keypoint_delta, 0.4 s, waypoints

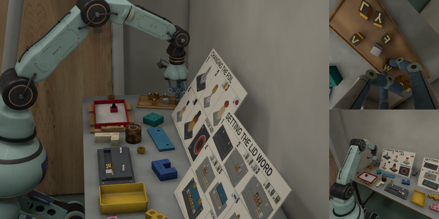R 55 866 1972, -1 100 1, 96 0 26, 34, tips 0 28 102, 20 11 147, -20 11 147. Base. Camera 901, 1 42 91, 100 -1 0

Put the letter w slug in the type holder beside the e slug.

R500503500504501501496501499t500500499i496498500m504498500 B500500500
